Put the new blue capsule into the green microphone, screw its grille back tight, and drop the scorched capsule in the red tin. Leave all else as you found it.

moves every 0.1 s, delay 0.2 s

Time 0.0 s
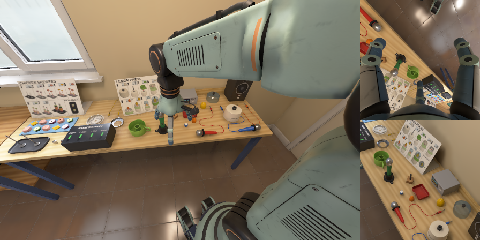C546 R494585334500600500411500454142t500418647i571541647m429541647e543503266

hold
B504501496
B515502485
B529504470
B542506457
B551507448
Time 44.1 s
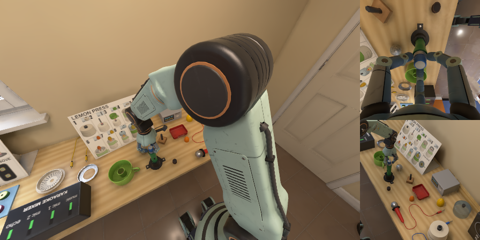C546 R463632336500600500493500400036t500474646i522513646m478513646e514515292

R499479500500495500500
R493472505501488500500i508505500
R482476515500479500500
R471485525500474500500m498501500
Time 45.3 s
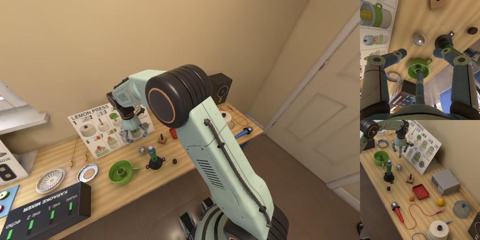C546 R441629355501600500550499413063t500460647i534520646m466520647e499531305

R500538500
R501526499
R501512499500500500500
R500502500
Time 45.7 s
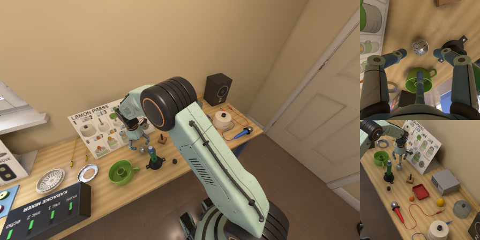C546 R440652356500600500551500414063t500460647i534520646m466520647e493540310

hold
R500500500
R500506500
R500516500
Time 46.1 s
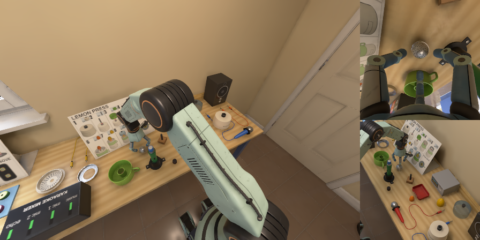C546 R440655356500600500551500414063t500460647i534520646m466520647e493541311

R501524500
R501528500
R500525500
R500519500
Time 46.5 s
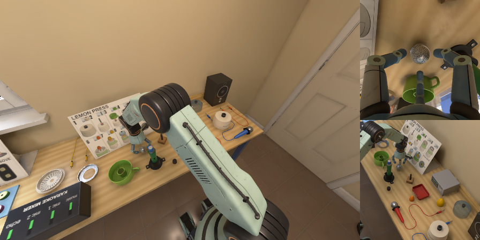C546 R440663356500600500550500414063t500460647i534520646m466520647e491544312

R500512500
hold
hold
hold
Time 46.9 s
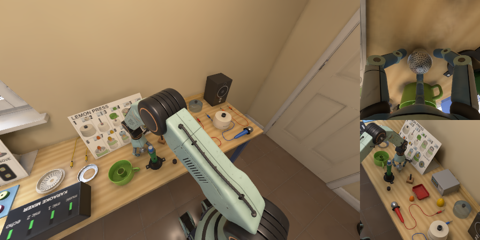C546 R440670356500600500550500414063t500460647i534520646m466520647e489549314

Rt500512500i490494500m511494500
hold
Rt500513500i490494500m511494500
Rt500500499i499499500m501500499
Rt500511496i487492495m514491494
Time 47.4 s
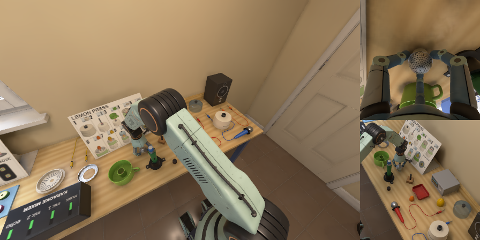C546 R440670356500600500550500414047t500469647i528516647m473516647e489549314

Rt500522490i474485486m527484485
Rt500530485i465480478m536479477
hold
R500492500t500528486i467480480
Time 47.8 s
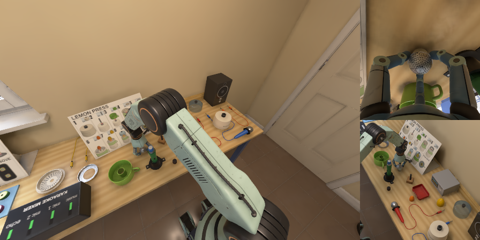C546 R440670356500600500550500414044t500471646i526515646m474515646e489549314

R500478500t500527487
R500463500
R500454500
R500450500
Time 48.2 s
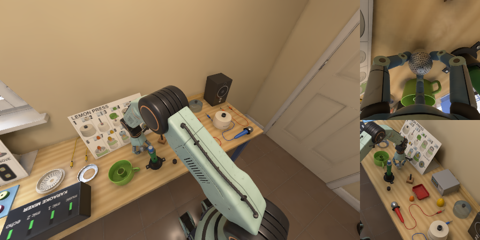C546 R440665356500600500550500414043t500472646i526516646m474515646e490547313

R500449501500501500500
R500449500
R501449499500499499500
R506450495500498499500
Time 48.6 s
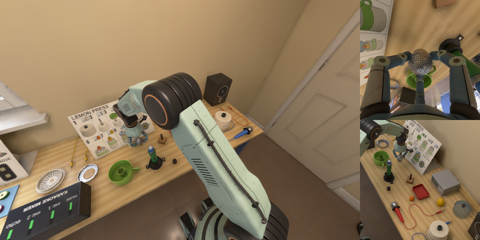C546 R440644356499600500550501413043t500472646i526516646m474515646e496536308

R514455488499497500500
R524463480499497500500
R532475473500497499500
R536487469500497499500
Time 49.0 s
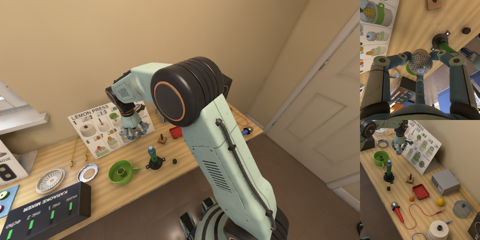C546 R445620352499600500553501415043t500472646i526516646m474515646e503525301

R537495468499497500500
R530504473499497500500
R518513484
R508514493499499499500
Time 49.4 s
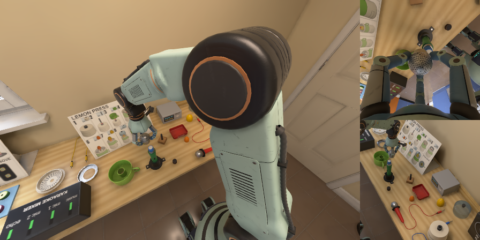C546 R460615339499600501557501418043t500472646i526516646m474515646e517513290

R503508498
hold
R500500500
hold
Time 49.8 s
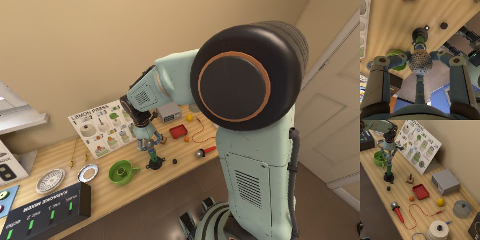C546 R463620336500600500558500418043t500472646i526516646m474515646e519512288

R499504500
R499511500
R499515501
R499516501i468479479m536481478
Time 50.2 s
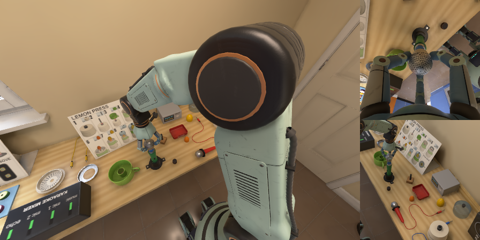C546 R463621336500600500558500418043t500472646i526516646m474515646e519512288

R500516500
R500514500
R500510500501512500500
R500505500500534500500
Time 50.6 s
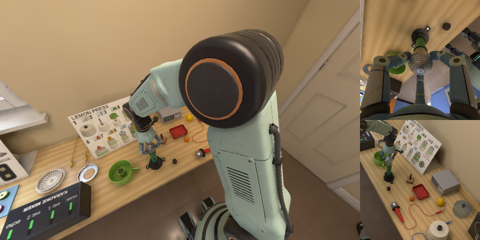C546 R463627336500600499558499418043t500472646i526515646m475515646e516514291

R500501500500549500500
R500501500500554500500
R500501500500554500500
R500501500500553500500
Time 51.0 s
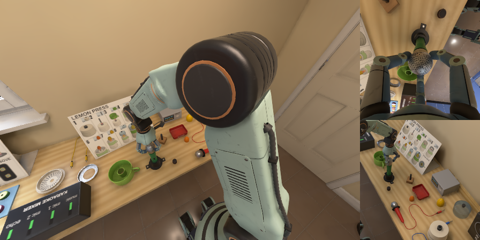C546 R463630336500600500517500401043t500472646i526515645m475516646e515515292

R500501500500553500500i466480479m534480478
R500501499500554500500
R500501499500554500500
R500501500500554500500
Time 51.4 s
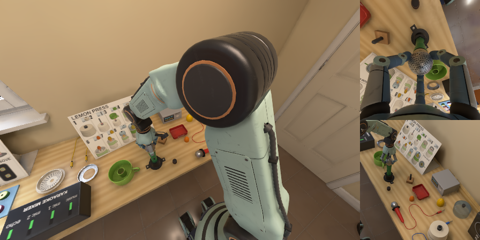C546 R463630336500600500432500427043t500472646i526515645m475515646e515515292

R500501500500553500500
R500501500500554501500
R500501500500553501500
R500501500500553500500
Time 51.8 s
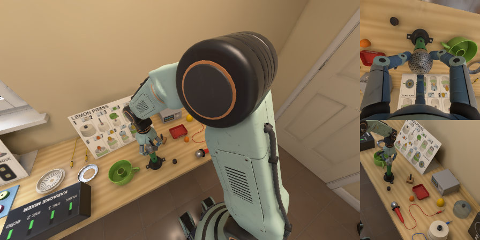C546 R463630336500600500400500501043t500472646i526515645m475515646e515515292

R499501500500554500500
R499501500500554500500
R500501500500554501500
R500501500500554501500
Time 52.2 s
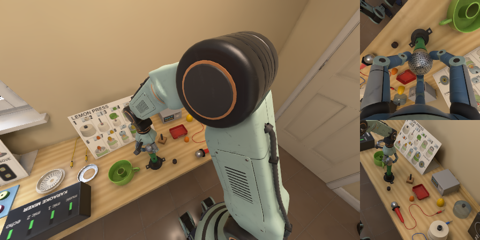C546 R463630336500600500432500574043t500472646i526515645m475515646e515515292

R500501500500554500500
R500501501500554500500
R500501500500554501500
R500501500500553501500
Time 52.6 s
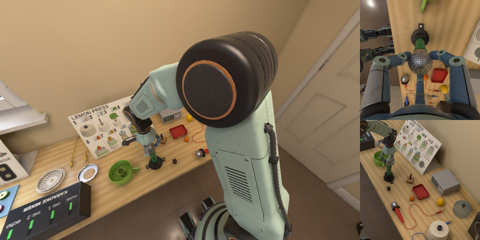C546 R463630336500600500509500600043t500472646i526515645m475515646e515515292

R500501500500554500500
R500500500500554500500i466481479m534479478
R500500500500555500500
R500501501500553500500
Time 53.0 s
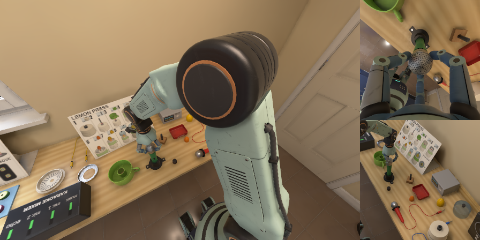C546 R463630336500600500579500561043t500472646i526515645m475515646e515515292

R500501500500554500500t500514495i481489492m519489492
R501501500500554500500t500501500i500499500m501500500
R501501500500542500500t500498500i502501500m499501500
R500501500500519500500t500497500i503502500m497502500
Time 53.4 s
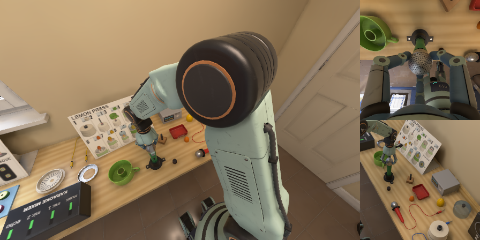C546 R463630336500600500599500483043t500471646i526515646m474515646e515515292

Rt500494500i505503500m495504500
Rt500493500i506504501m494504500
Ri503502500m496502500
R500500500500497500500t500498500i501501500
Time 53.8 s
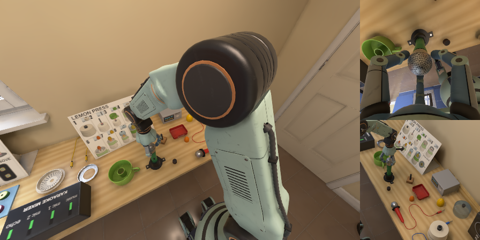C546 R463631336500600500590500457054t500466646i530518646m470518646e515515292

R500499500500478500500
R500499500500455500500
R500500500500445500500
R500500500500443500500
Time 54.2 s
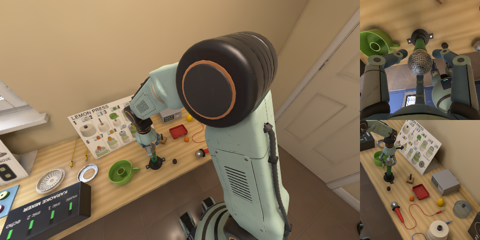C546 R463630336500600500596500471060t500462646i533519646m467519646e515515292

R500500500500443500500
R500500500500442500500
R500500500500441500500
R500499500500443500500
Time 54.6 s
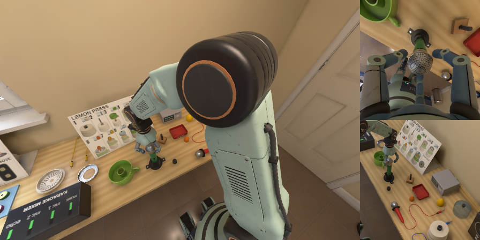C546 R463630336500600500578500563060t500462646i532519646m467519646e515515292

R500499500500443500500
R500500500500442500500
R500500500500442500500
R500500500500442500500
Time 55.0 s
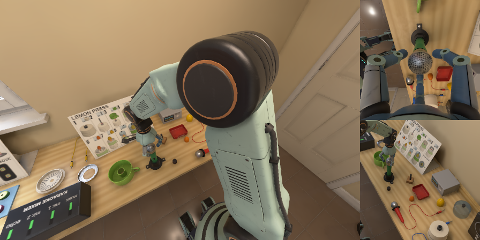C546 R463630336500600500500500600060t500462646i532519646m467519646e515515291

R500500500500441500500
R500499500500443500500
R500499500500443499500
R500500500500442499500
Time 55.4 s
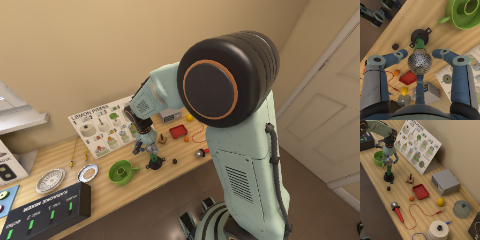C546 R463630336500600500422500563060t500462646i532519646m467519646e515515291

R500500500500441500500
R500500500500442500500
R500500500500442500500
R500500500500442500500t500502500i499499500m502499500
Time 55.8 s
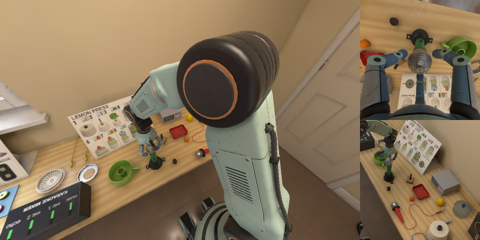C546 R463630336500600500402500480060t500462646i532519646m467519646e515515291

R500499500500442500500t500504499i494496499m506496499
R500499500500444500500t500502500i498498500m503498500
R500500500501465500500t500511501i491495501m510494501
R500500500501487500500t500505501i497498501m503498501
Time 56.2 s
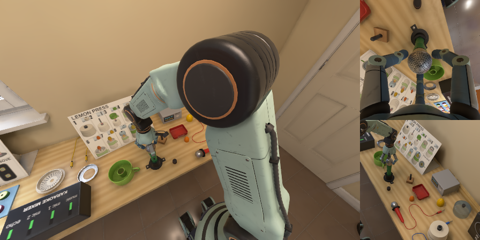C546 R463630336500600500453500412054t500465646i530517646m470517646e515515291

R500500500500498500500t500509498i488493497m513493496
Rt500518491i475486487m525486486
Rt500528486i465480478m535480477
R500500500500503500500t500527487i466481479m533481479
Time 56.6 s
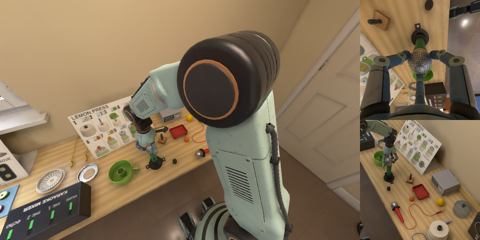C546 R463630336500600500473500404045t500469647i527515647m474515647e515515291

R500499500500522500500t500526488
R500499500500545500500
R500499500500556500500
R500499500500557500500
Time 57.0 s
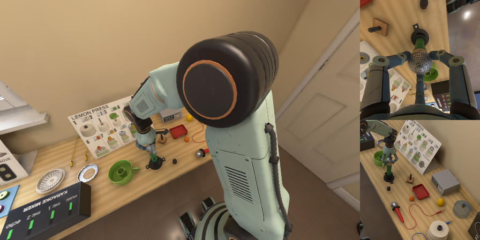C546 R463630336500600500460500408043t500471646i526515646m475514646e515515291

R500499500500558500500
R500499500500557500500
R500499500500557500500
R500499500500557501500
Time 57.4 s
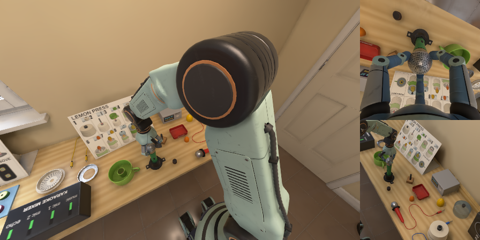C546 R463630336500600500404500472043t500471646i526515646m475514646e515515292

R500499500500558501500
R500499500500558500500
R500499500500558500500
R500499500500557500500
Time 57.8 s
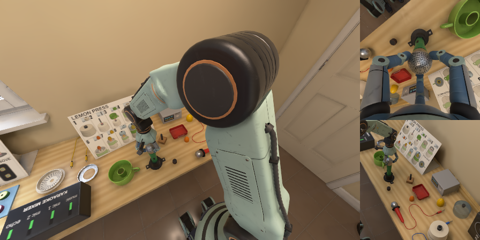C546 R463630336500600500424500566043t500471646i526515646m475514646e515515292

R500499499500559500500
R500499499500559500500
R500499500500559501500
R500500500500559501500
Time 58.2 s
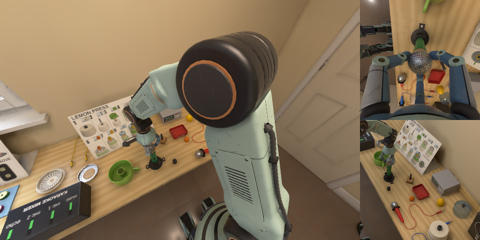C546 R463630336500600500502500600043t500471646i526515646m475515646e515515292

R501500500500557500500
R500499500500557500500
R500499500500558500500
R500499500500558500500t500521491i473484485m527484485
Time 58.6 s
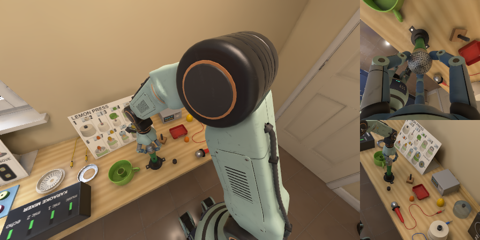C546 R463630336500600500579500561043t500471646i526515646m475514646e515515292

R500499500500559500500t500508497i489493496m511493496
R500500500500556500500t500499500i501500500m499500500
R500500500500536500500t500497500i502502500m498501500
R500500500500513500500t500496500i504503500m496502500
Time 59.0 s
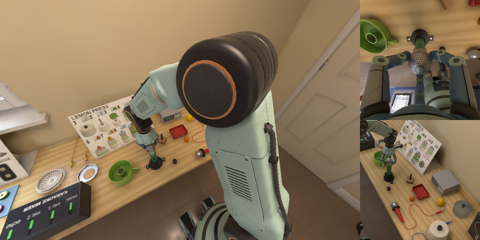C546 R463630336500600500597500477044t500470646i526515646m475515646e515515292

Rt500494500i505504500m494504500
Rm494504500
R500500500500496500500m496502500
R500500500500477500500
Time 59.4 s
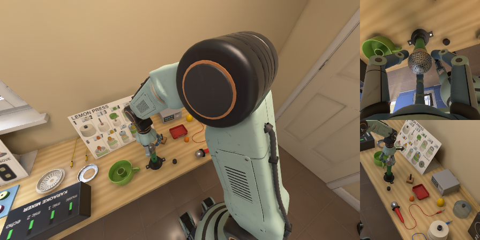C546 R463630336500600500590500457055t500464646i531518646m470518646e515515292

R500500500500455500500
R500500500500445500500
R500500500500442500500t500500501
R500500500500442500500
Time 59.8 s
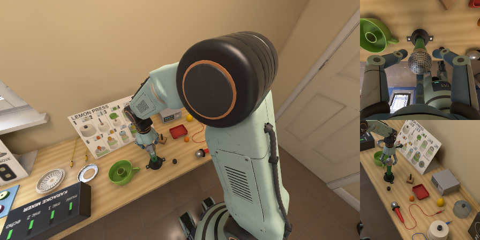C546 R463630336500600500600500502060t500462646i533519646m467519646e515515292

R500500500500442500500
R500499500500442500500
R500499500500443500500
R500500500500442500500
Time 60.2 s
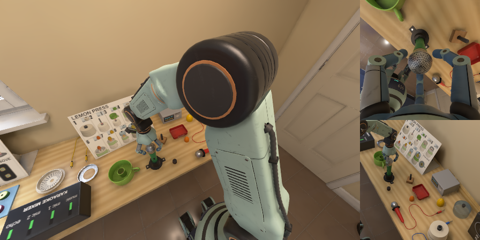C546 R463630336500600500562500579060t500462647i533519646m467519646e515515292

R500500500500443500500
R500500500500443500500
R500500500500443500500
R500500500500441500500
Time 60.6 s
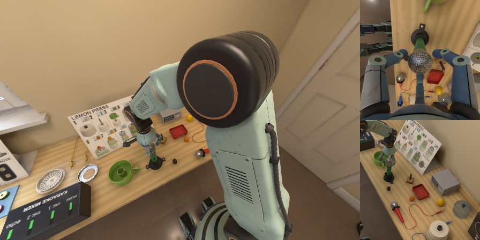C546 R463630336500600500479500598060t500462647i533519646m467519646e515515291

R500500500500442500500
R500500500500442500500
R500500500500442500500
R500500500500441499500
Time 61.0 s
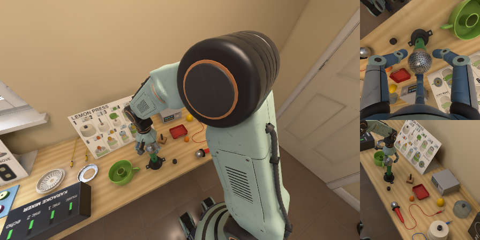C546 R463630336500600500416500554060t500462647i533519646m467519646e515515291

R500500500501442499500
R500500500500441500500
R500500500500442500500t500502500i499499500m502499500
R500500500500442500500t500505499i495497499m505497499
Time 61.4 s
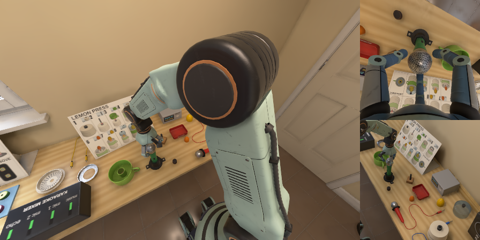C546 R463630336500600500409500459060t500462647i533519646m467519646e515515291

R500500500500445500500t500504500i498498500m503499500
R500500500500465500500t500511500i491494500m510495500
R500500500500486500500t500504499i496497499m505497499
Rt500514495i483490494m517490494
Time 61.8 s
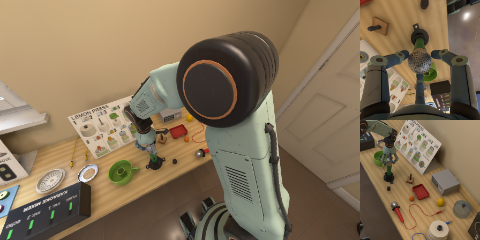C546 R463630336500600500468500405052t500466646i530517646m470517646e515515292

Rt500523489i472484485m528483484
Rt500528487i467482481m533481480
R500499500500503500500t500526488
R500499500500523500500
